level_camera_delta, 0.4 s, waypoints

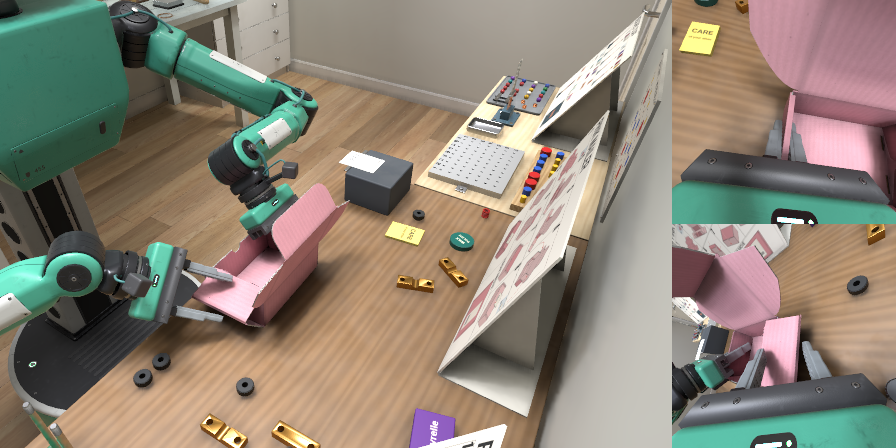R -174 569 514, 81 54 21, -17 57 -80, 53. L -55 612 671, 57 76 -31, -48 0 -87, 7. Base. Camera 632, 1 63 78, 100 -2 0

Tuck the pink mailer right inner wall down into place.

R528491515477511515494 L501510500499500497501 B500500500
